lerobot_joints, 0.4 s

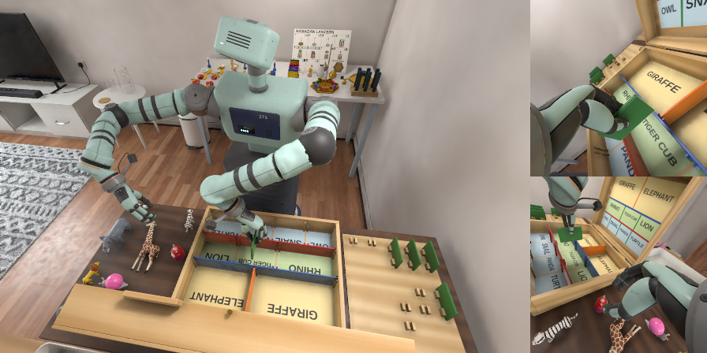R joints 62 77 -44 100 133 -68 18, 515 -220 200, -27 34 -90, 77 63 0, 34, tips 13 16 104, 20 62 105, 6 63 105. L joints 117 32 -107 93 -123 123 -45, 494 111 149, 12 6 -99, 14 -99 -4, 1, tips 13 -32 105, 20 -46 106, 5 -46 105. Torso joints 193. Base. Camera 854 257 818, -67 -20 -71, -28 96 -1
{"right_j1.pos": 61.7, "right_j2.pos": 76.7, "right_j3.pos": -43.5, "right_j4.pos": 100.2, "right_j5.pos": 132.6, "right_j6.pos": -68.4, "right_j7.pos": 17.7, "right_grip.pos": 42, "right_thumb_x.pos": 12.9, "right_thumb_y.pos": 16.2, "right_thumb_z.pos": 104.3, "right_index_x.pos": 20.5, "right_index_y.pos": 62.3, "right_index_z.pos": 105.2, "right_middle_x.pos": 5.7, "right_middle_y.pos": 62.8, "right_middle_z.pos": 105.4, "left_j1.pos": 117.2, "left_j2.pos": 32.1, "left_j3.pos": -107.2, "left_j4.pos": 93.0, "left_j5.pos": -123.0, "left_j6.pos": 123.3, "left_j7.pos": -45.2, "left_grip.pos": 2, "left_thumb_x.pos": 12.7, "left_thumb_y.pos": -32.3, "left_thumb_z.pos": 104.5, "left_index_x.pos": 20.3, "left_index_y.pos": -46.1, "left_index_z.pos": 105.6, "left_middle_x.pos": 5.2, "left_middle_y.pos": -46.3, "left_middle_z.pos": 105.1, "t1.pos": 193.3, "forward.pos": 0.0, "left.pos": 0.0, "turn_left.pos": 0.0}

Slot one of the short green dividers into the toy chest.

{"right_j1.pos": 61.9, "right_j2.pos": 76.7, "right_j3.pos": -43.6, "right_j4.pos": 100.3, "right_j5.pos": 132.4, "right_j6.pos": -68.3, "right_j7.pos": 17.9, "right_grip.pos": 42, "right_thumb_x.pos": 13.0, "right_thumb_y.pos": 16.3, "right_thumb_z.pos": 104.3, "right_index_x.pos": 20.5, "right_index_y.pos": 61.6, "right_index_z.pos": 105.2, "right_middle_x.pos": 5.7, "right_middle_y.pos": 62.0, "right_middle_z.pos": 105.4, "left_j1.pos": 116.5, "left_j2.pos": 19.5, "left_j3.pos": -104.8, "left_j4.pos": 80.8, "left_j5.pos": -123.1, "left_j6.pos": 126.3, "left_j7.pos": -45.9, "left_grip.pos": 0, "left_thumb_x.pos": 14.4, "left_thumb_y.pos": -44.5, "left_thumb_z.pos": 100.4, "left_index_x.pos": 19.1, "left_index_y.pos": -39.5, "left_index_z.pos": 103.4, "left_middle_x.pos": 4.8, "left_middle_y.pos": -41.0, "left_middle_z.pos": 102.4, "t1.pos": 193.0, "forward.pos": -0.1, "left.pos": 0.0, "turn_left.pos": 0.0}
